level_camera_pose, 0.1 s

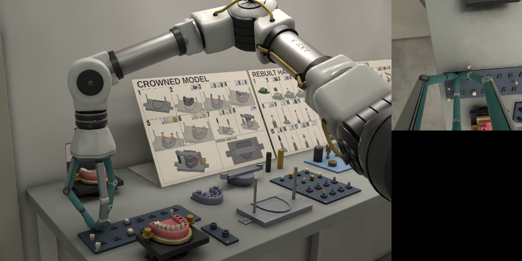R -195 396 776, 0 100 0, 100 0 2, 1, tips 0 -8 199, 6 5 200, -4 2 199. Base. Camera 417, 0 25 97, 100 -1 0
R451599444500600500600500502001t500500500i500500500m500500500 B500500500

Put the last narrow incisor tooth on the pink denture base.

R451599444500600500600500502000t500503499i495495498m503498499
